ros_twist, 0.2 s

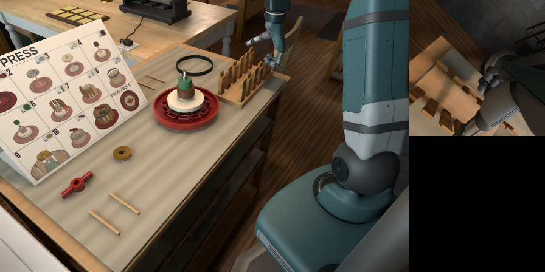R 568 -183 137, 55 25 -80, -73 -33 -60, 65, tips 15 -12 123, 23 67 97, 5 69 102. Base. Camera -62 453 572, 61 -40 -68, -54 -84 0

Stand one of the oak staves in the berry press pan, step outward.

twist: {linear: {x: 0.000, y: 0.000, z: 0.000}, angular: {x: 0.00, y: 0.00, z: 0.00}}
gripper: {position: 0.050}
thumb: {thumb_x: -0.005, thumb_y: 0.085, thumb_z: 0.010}
index: {index_x: 0.000, index_y: 0.000, index_z: 0.000}
middle: {middle_x: 0.000, middle_y: 0.000, middle_z: 0.000}
cmd_vel: {linear: {x: 0.000, y: 0.000}, angular: {z: 0.00}}
